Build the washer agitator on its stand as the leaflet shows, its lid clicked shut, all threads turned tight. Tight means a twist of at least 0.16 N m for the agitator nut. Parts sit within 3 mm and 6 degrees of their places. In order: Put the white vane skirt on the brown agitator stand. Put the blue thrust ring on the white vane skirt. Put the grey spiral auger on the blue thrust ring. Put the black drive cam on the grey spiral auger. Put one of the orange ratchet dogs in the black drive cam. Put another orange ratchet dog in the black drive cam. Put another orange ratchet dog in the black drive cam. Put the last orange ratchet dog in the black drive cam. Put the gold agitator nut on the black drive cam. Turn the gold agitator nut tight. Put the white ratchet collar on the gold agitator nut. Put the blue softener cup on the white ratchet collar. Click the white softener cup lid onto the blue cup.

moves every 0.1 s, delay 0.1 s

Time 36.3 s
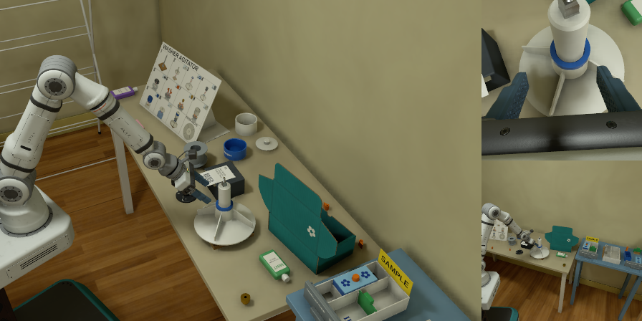C539 R480812597567574510514501401079e383696582

R487512569498486507506
R483510569498486506500
R481511567498487506506
R481509558498489505500
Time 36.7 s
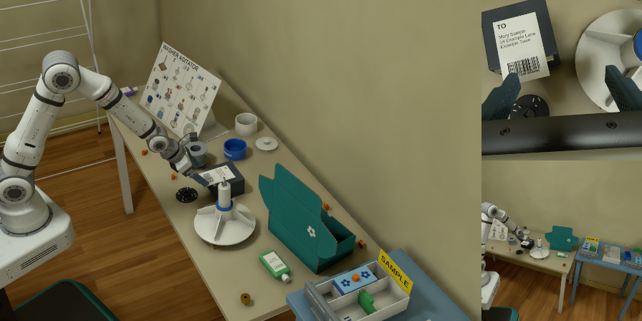C539 R474817627555581521535500406097e384699594

R481507548498491504500
R482506541498492503505
R480507545498491504500
R474509553498489504504
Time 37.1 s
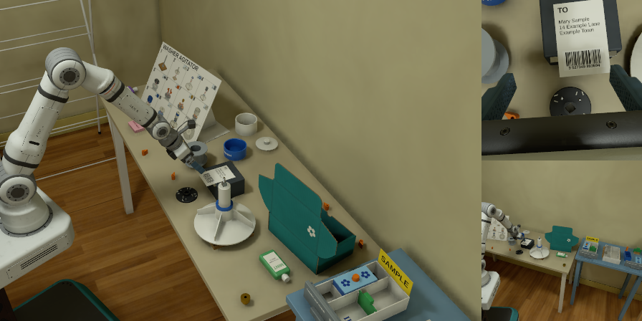C539 R468820644549584525546500411104e384700600

R471509553498488504500
R472508547498489504500
R478506535498492504500
R484504525498495502500
